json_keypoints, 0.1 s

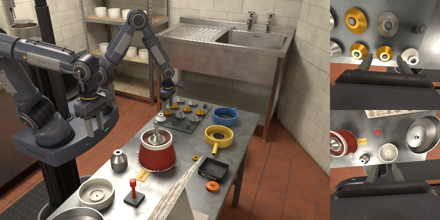R 401 -229 316, 0 0 -100, 1 -100 0, 40. L 336 432 58, 0 0 -100, 0 -100 0, 70. Base. Camera 977 -809 839, -41 77 -50, 88 47 -1
{"right": {"points": [401.2, -229.4, 436.1, 401.1, -198.9, 316.2, 401.5, -258.9, 316.0]}, "left": {"points": [335.1, 431.8, 177.7, 335.7, 386.4, 57.9, 335.3, 476.6, 57.6]}, "base": [0.0, 0.0, 0.000]}

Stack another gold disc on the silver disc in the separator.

{"right": {"points": [401.4, -229.4, 436.0, 401.3, -198.8, 316.1, 401.7, -258.8, 315.9]}, "left": {"points": [335.5, 432.6, 159.2, 336.2, 387.1, 39.4, 335.7, 477.2, 39.1]}, "base": [-0.2, 0.2, 0.000]}
